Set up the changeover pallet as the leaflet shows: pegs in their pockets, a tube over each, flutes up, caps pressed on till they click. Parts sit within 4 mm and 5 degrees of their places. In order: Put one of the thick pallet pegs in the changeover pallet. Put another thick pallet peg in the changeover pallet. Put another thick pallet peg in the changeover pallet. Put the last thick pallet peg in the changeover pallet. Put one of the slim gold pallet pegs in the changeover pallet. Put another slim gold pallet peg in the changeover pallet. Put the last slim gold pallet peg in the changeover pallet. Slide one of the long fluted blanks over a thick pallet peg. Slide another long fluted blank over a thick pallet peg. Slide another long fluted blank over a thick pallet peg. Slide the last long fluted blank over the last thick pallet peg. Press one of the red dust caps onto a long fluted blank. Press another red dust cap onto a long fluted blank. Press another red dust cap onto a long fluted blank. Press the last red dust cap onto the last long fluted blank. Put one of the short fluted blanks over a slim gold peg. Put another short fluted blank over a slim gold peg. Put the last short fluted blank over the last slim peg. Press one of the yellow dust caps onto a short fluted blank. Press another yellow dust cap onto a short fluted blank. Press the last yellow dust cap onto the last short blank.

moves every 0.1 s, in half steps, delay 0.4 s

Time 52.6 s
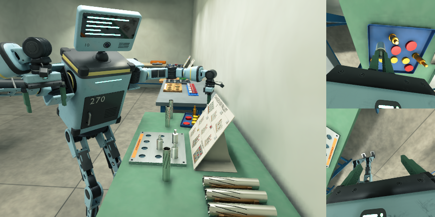C517 R392561436500600500432500427110e322539438 L580604623501600501463501407011e511551657

L436506418
L440504414
L444502413
L448504413
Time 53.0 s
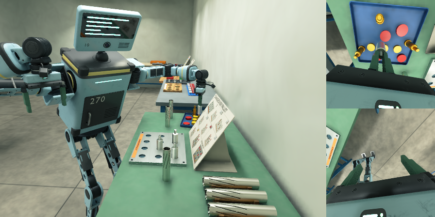C517 R392561436500600500432500427110e322539438 L562605607501600501463501407011e507549662

L450504413e535508460
L448504411
L448502411
L446506413
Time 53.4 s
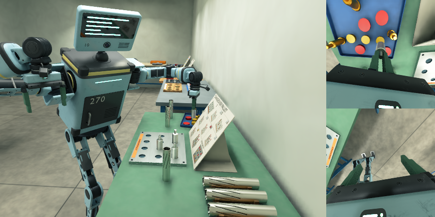C517 R392561436500600500432500427110e322539438 L551605590500600501463501407011e512552656

L448504413
L448502413e535506428
L448502413e532506423
L448502413e528512417
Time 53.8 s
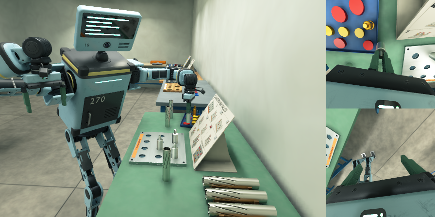C517 R392561436500600500432500427110e322539438 L539606570500600500463500407011e520554644

L450504415e522512416
L453506422e518512420
L460506433e511510429
L473516456e506510452
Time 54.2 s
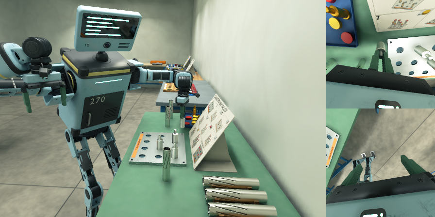C517 R392561436500600500432500427110e322539438 L527608548500600501463500407011e527557627

L487516476498500498500
L495512491
hold
hold
